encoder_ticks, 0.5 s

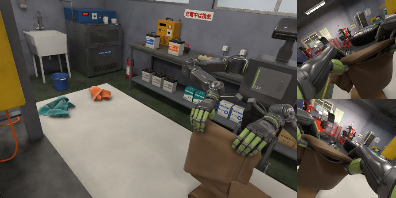R joints 87 35 -90 98 21 -53 89, 650 -67 1104, 51 25 -83, 85 1 53, 5, tips 17 41 123, 18 62 125, 4 60 125, -12 56 121, -28 56 109. L joints 52 19 -39 99 11 -66 47, 651 72 1110, 52 -23 -82, -84 -1 -53, 3, tips 17 -42 124, 22 -61 126, 2 -58 125, -13 -54 122, -28 -54 109. Torso joints 474. Base. Camera 1250 181 1549, -64 -60 -47, -71 70 8
3034,2444,1027,3165,2289,1445,3056,5,17,41,123,18,62,125,4,60,125,-12,56,121,-28,56,109,2637,2265,1609,3172,2172,1298,2583,3,17,-42,124,22,-61,126,2,-58,125,-13,-54,122,-28,-54,109,474,0,0,2048

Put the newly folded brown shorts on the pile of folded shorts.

3032,2394,1033,3110,2291,1444,3050,0,21,78,100,20,36,114,5,47,120,-11,51,119,-28,57,110,2647,2285,1623,3135,2213,1338,2552,0,22,-81,98,19,-34,113,4,-45,119,-12,-53,122,-28,-54,109,474,0,0,2048
